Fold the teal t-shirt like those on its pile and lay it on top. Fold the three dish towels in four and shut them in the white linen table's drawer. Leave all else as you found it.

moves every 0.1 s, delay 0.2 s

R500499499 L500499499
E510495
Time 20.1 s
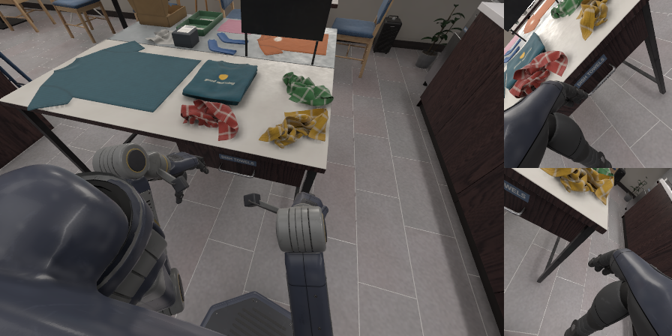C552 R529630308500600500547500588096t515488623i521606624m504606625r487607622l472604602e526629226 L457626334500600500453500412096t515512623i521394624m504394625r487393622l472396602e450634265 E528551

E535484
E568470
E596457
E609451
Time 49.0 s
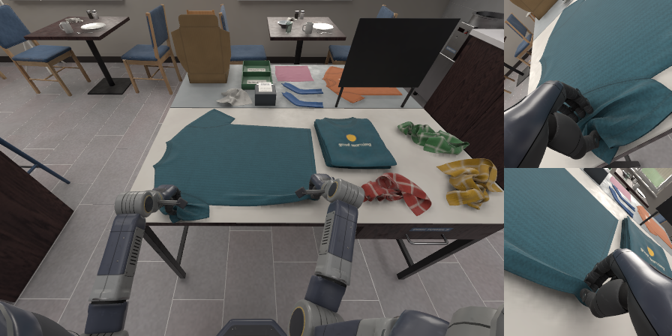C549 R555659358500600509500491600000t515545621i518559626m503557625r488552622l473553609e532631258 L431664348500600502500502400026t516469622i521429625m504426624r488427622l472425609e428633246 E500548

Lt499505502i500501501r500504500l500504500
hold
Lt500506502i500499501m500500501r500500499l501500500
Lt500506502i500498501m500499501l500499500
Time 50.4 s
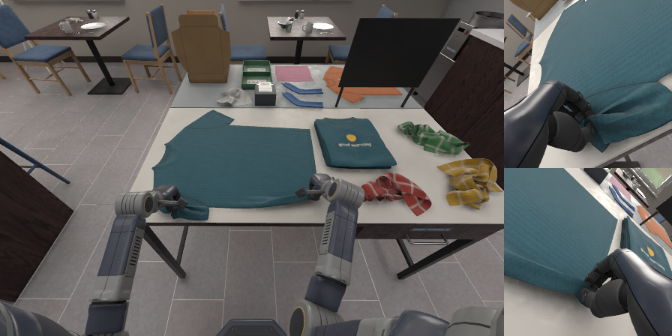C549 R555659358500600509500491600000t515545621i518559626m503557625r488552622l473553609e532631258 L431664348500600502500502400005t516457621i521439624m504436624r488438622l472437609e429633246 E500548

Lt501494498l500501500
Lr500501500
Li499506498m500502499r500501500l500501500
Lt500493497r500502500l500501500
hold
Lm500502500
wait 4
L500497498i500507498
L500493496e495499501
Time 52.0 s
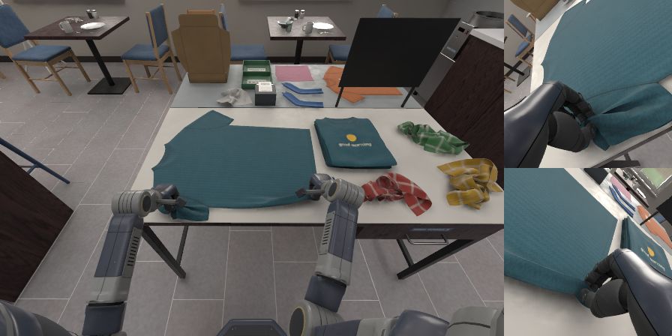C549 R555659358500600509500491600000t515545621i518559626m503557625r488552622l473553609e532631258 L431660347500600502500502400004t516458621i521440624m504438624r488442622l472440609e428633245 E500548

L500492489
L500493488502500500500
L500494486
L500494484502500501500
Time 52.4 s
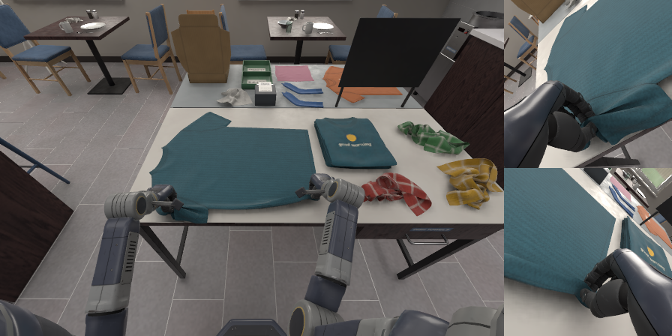C549 R555659358500600509500491600000t515545621i518559626m503556625r488552622l473553609e532631258 L431656343500600503500503400003t516458621i521440624m504438624r488442622l473440609e431633243 E500548

L500495483503500501500
L501497483
L500498485501500500500
L500499488501500500500
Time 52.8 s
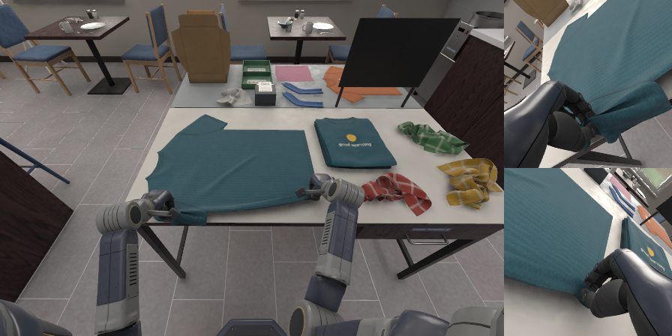C549 R555659358500600509500491600000t515545621i518559626m503556625r488552622l473553609e532631258 L431654337500600507500507400003t516458621i521440624m504438624r488442622l473440609e443635238 E500548

L500499493
hold
hold
hold
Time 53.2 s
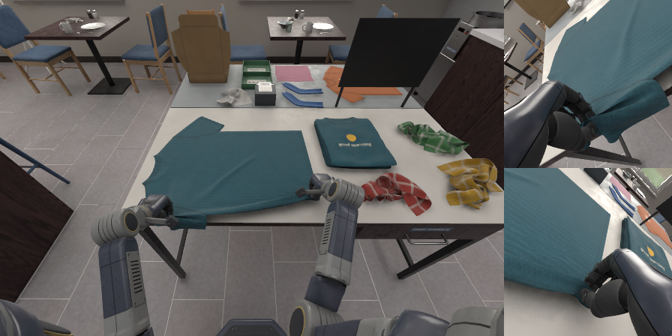C549 R554659358500600509500491600000t515545621i518559626m503556625r488552622l473553609e532631258 L431654333500600508500508400003t516458621i521440624m504438624r488442622l473440609e452635235 E500548

L500500499
hold
L500500499
hold
L500500499
hold
L500500499501500500500
hold
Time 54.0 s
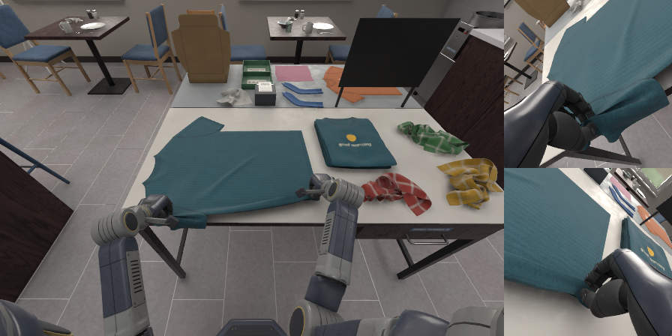C549 R555659358500600509500491600000t515545621i518559626m503556625r488552622l473553609e532631258 L431654333500600508500508400003t516458621i521440624m504438624r488442622l473440609e452635235 E500548

R500499494 L500499495
R500499487 L500498491
R500499481 L500498488
R500499479 L500497487
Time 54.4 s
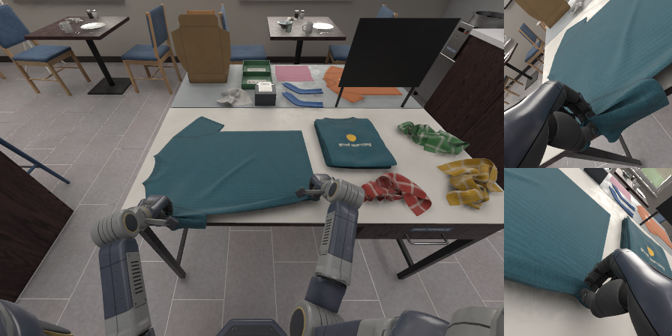C549 R555659358500600509500491600000t515545621i518559626m503556625r488552622l473553609e532631257 L431654332500600509500509400003t516458621i521440624m504438624r488442622l473440609e454635235 E500548

R500498484498500500500 L500495493499500500500
R500498494496500500500 L500492501497500500500
R500497502494500500500 L500489510497500500500
R499496505494500500500t505530483 L500485516496500500500
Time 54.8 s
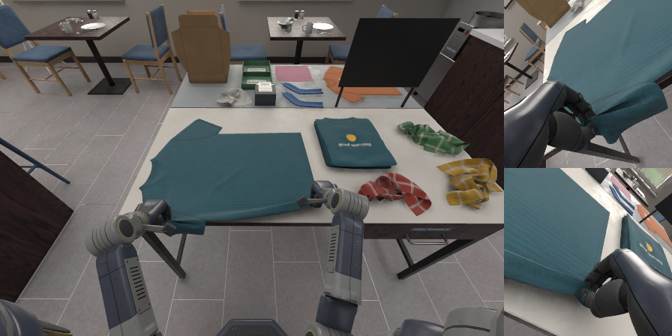C549 R554658350500600509500491600000t515545621i518559626m503556625r488552622l473553609e537634249 L431653328500600509500509400003t516458621i521440624m504438624r488442622l473440609e459634234 E500548

R499495505494500500500 L500483520496500500500e427494520
R500495505494500500500r500499500 L500482522497500499500
R501496505494500500500i501475489 L500484521496500499500
R501497506494500500500 L501486521496500500500
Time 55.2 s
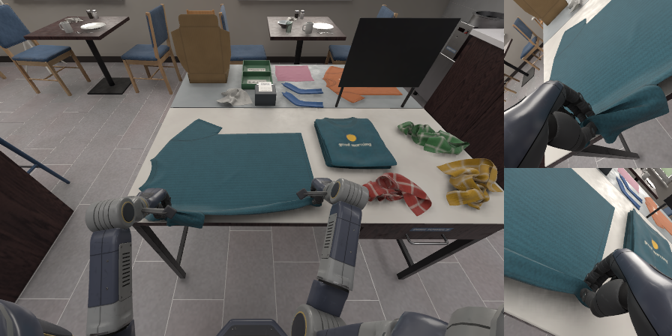C549 R554657351500600500500500600000t516546621i518559626m503557625r488552622l473553609e532631257 L431647334499600503500503400003t516458621i521440624m504438624r488442622l473440609e435634240 E500548

R501497507494500500500t504530482m501489495 L502489522496500500500
R501496507494500500500r500499500l500499500 L501491522496500500500
R500496507493500500500 L501491522496500500500
R500497507493500500500i495474489 L502492523496500500500
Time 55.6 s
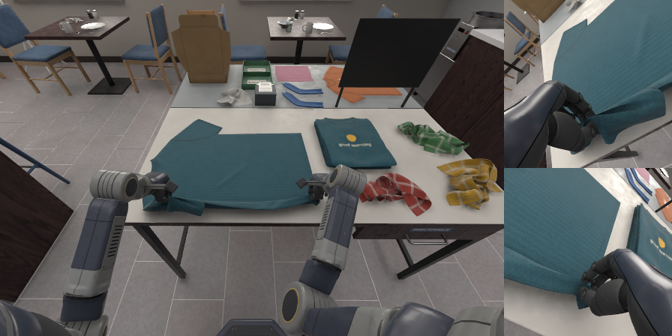C549 R555656354500600490500510600000t519546621i524560626m504553624r488551622l473553609e528627266 L431642344500600496500496400003t516458621i521440624m504438624r488442622l473440609e416627254 E500548

R501498507494500500500t502530482 L502494523495500500500
R501498507494500500500 L501496523495500500500
R501499508493500500500l500499500 L501499522496500500500
R501500507493500500500m501492496r500499500 L502501522496500500500e497483524
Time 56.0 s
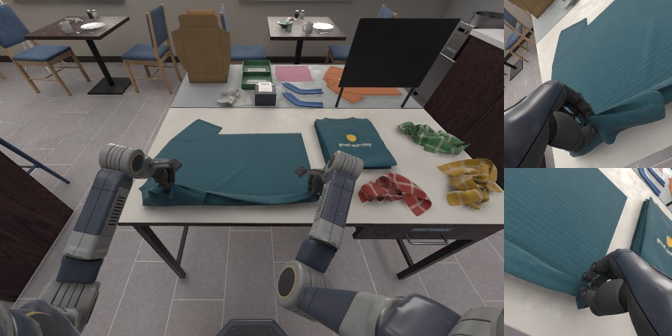C549 R554655357500598481500519598000t519546622i524559626m503552624r488550622l473552609e527622275 L432639353500599490500490401003t516458621i521440624m504438624r488442622l473440609e410619268 E500548

R501500506493500500500 L502503522496500500500e499483524
R500501506493500500500 L502506522496500500500e502485523
R500501507493500500500 L502508521496500500500
R501501506493500500500 L501509521496500500500
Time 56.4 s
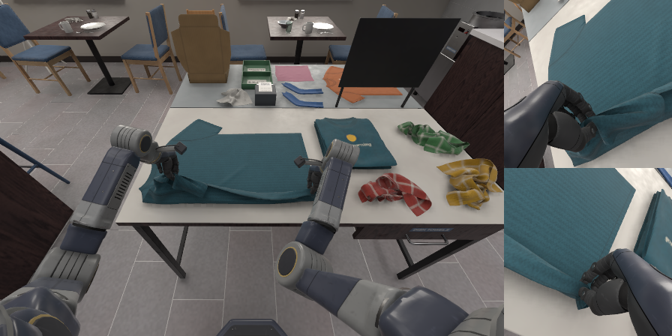C549 R555655360500595469500531595000t518546622i524559627m503552624r488549622l473551609e527617283 L432639364500598481500481402003t516458621i521440624m504438624r488442622l473440609e409612279 E500548

R501501506494500500500 L502510520497500500500
R501502505494500500500 L501511519497500501500
R501502504494500500500 L500512518497500501500
R500502504494500500500 L501513517497500500500
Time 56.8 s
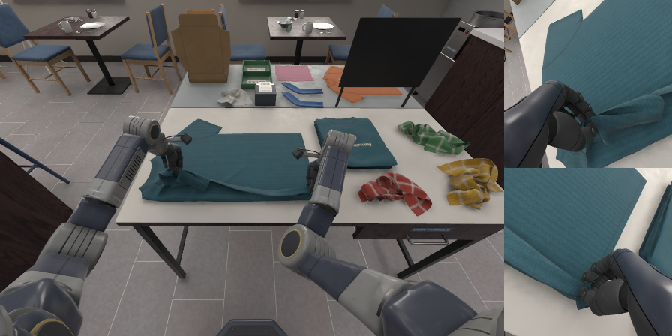C549 R555655363500591459500541591000t518546622i524559627m503552624r488549622l473551609e529612290 L433644374500597475500475403003t516458621i521440624m504438624r488442622l473440609e412606288 E500548

R500502504494500500500 L501515516497500500500
R501503504495500500500 L500517515497500500500
R500503503496500501500 L500515512497500500500
R501502501497500500500 L501511508
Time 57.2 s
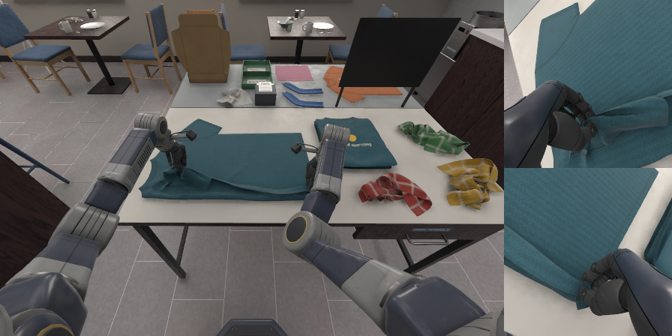C549 R555656365500587450500550587000t518546622i524559627m503551624r488549622l473551609e532607295 L432650382500595469500469405003t516458621i521440624m504438624r488442622l473440609e417600296 E500548

R501500500498500500500 L501506504
L500501500500500500500
hold
hold
